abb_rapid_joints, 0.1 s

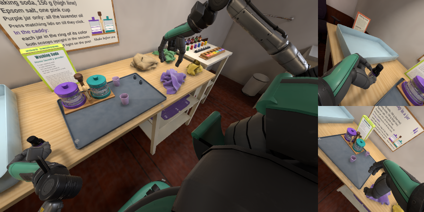R joints 116 103 -83 122 96 -77 6, 398 -391 293, 0 0 -100, 97 26 0, 48, tips 15 15 124, 24 78 126, 6 78 125, -10 40 66, -22 39 59. L joints 15 29 -51 122 -47 -86 151, 488 125 80, 89 -24 -39, -27 -96 -3, 9, tips 15 -31 124, 15 -65 125, 6 -45 62, -10 -43 56, -22 -41 51. Torso joints 243. Base. Head -42 42. Camera 116 -56 494, 46 -50 -73, -66 -74 8
T_ROB_R: MoveAbsJ [116.0,102.6,-83.3,121.8,96.4,-76.7,5.6], vmax, fine, tool0;
T_ROB_R: g_MoveTo 48.1;
T_ROB_R: Set_thumb [14.7,14.8,124.0];
T_ROB_R: Set_index [23.7,78.2,125.7];
T_ROB_R: Set_middle [5.9,77.8,124.7];
T_ROB_R: Set_ring [-10.0,40.4,65.7];
T_ROB_R: Set_little [-21.5,39.0,59.4];
T_ROB_L: MoveAbsJ [14.7,29.2,-50.9,121.7,-46.9,-86.5,150.8], vmax, fine, tool0;
T_ROB_L: g_MoveTo 9.0;
T_ROB_L: Set_thumb [14.9,-30.7,123.7];
T_ROB_L: Set_index [15.1,-64.6,124.8];
T_ROB_L: Set_middle [6.4,-44.8,62.3];
T_ROB_L: Set_ring [-10.1,-43.2,55.7];
T_ROB_L: Set_little [-21.8,-41.4,51.2];
Set_torso [243.2];
Set_base [0.0,0.0,0.0];
Set_head [-42.0,42.1];

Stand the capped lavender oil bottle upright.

T_ROB_R: g_MoveTo 48.0;
T_ROB_R: Set_thumb [14.8,14.9,124.0];
T_ROB_R: Set_little [-21.6,39.0,60.0];
T_ROB_L: MoveAbsJ [14.0,28.6,-50.3,121.6,-47.6,-86.0,150.5], vmax, fine, tool0;
T_ROB_L: g_MoveTo 0.0;
T_ROB_L: Set_thumb [19.0,-62.7,109.7];
T_ROB_L: Set_index [21.2,-32.9,110.1];
T_ROB_L: Set_middle [6.4,-44.8,62.2];
T_ROB_L: Set_ring [-10.2,-43.5,55.4];
T_ROB_L: Set_little [-21.2,-40.6,51.3];
Set_base [-0.1,-0.1,0.0];
